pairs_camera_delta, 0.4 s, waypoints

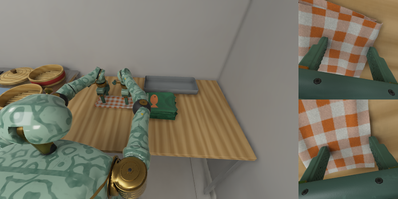R -155 -2 1010, -1 71 70, 7 -70 71, 68. L -321 -13 1019, -2 71 71, 7 -71 71, 68. Base. Camera 700, 1 -74 -68

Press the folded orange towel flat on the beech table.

R: position x=+0 y=+1 z=+3 rotation rx=+0.5 ry=+0.1 rz=-0.2 grip=-6 | L: position x=-1 y=+0 z=+4 rotation rx=+0.6 ry=-0.1 rz=+0.2 grip=-1 | base forward=-1 left=+1 turn_left=+0.1
